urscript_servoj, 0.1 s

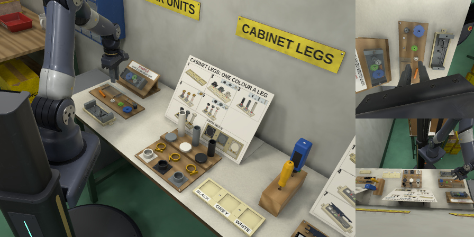R joints 10 31 93 -1 56 96, 475 -79 144, -1 -1 -100, -96 28 1, 20. Torso joints 502. Base. Camera -692 -472 877, 78 7 -62, 12 -99 4
servoj([0.1829, 0.5490, 1.6265, -0.0135, 0.9755, 1.6828])
rq_move(208)
set_torso([0.502])
set_base([0.000, 0.000, 0.0000])

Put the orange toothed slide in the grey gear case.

servoj([0.1293, 0.5995, 1.5906, -0.0015, 0.9599, 1.8955])
